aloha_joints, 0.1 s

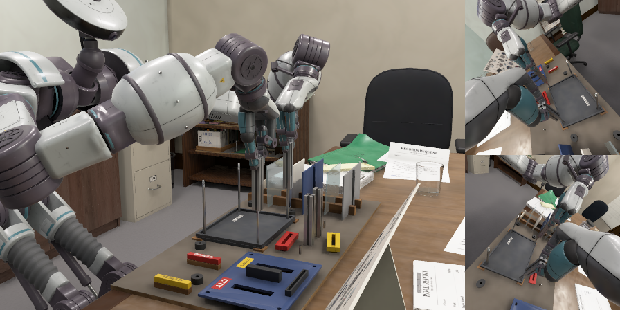R joints 112 44 -58 100 104 -82 -32, 726 -113 967, 0 0 -100, 8 100 0, 5, tips 21 40 153, 24 74 155, 9 56 78. L joints 108 38 -51 99 98 -87 -29, 729 75 968, -1 0 -100, -6 100 0, 5, tips 22 -39 153, 24 -74 155, 9 -56 79. Torso joints 280. Base. Camera 1177 -1154 1223, -43 88 -21, 90 44 -1
[1.888, 0.662, -0.899, 1.723, 1.717, -1.515, -0.508, 0.04, 0.022, -0.039, 0.153, 0.024, -0.074, 0.155, 0.009, -0.056, 0.079, 1.955, 0.773, -1.006, 1.739, 1.807, -1.435, -0.552, 0.04, 0.021, 0.040, 0.153, 0.024, 0.074, 0.155, 0.009, 0.056, 0.078, 0.280, 0.000, 0.000, 0.000]

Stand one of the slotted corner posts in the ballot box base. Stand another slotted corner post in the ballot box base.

[1.846, 0.672, -0.909, 1.734, 1.694, -1.483, -0.529, 0.00, 0.025, -0.052, 0.150, 0.026, -0.061, 0.151, 0.009, -0.056, 0.079, 1.923, 0.786, -1.028, 1.750, 1.790, -1.396, -0.574, 0.00, 0.023, 0.052, 0.149, 0.026, 0.060, 0.151, 0.009, 0.056, 0.079, 0.280, 0.000, 0.000, 0.000]
